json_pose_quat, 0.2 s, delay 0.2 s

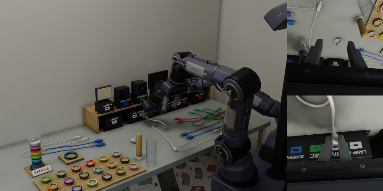R 692 140 848, 57 0 -82, 0 100 0, 12. L 337 289 1047, 31 0 -95, 0 100 0, 48. Base. Camera -703 1240 1593, 74 -58 -34, -61 -79 0
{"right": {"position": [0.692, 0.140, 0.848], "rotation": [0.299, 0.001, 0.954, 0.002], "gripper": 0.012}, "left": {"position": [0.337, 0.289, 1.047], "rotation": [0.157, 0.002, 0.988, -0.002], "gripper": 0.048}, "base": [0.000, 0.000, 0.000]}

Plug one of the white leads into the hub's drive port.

{"right": {"position": [0.702, 0.139, 0.851], "gripper": 0.000}, "left": {"position": [0.337, 0.290, 1.047]}}
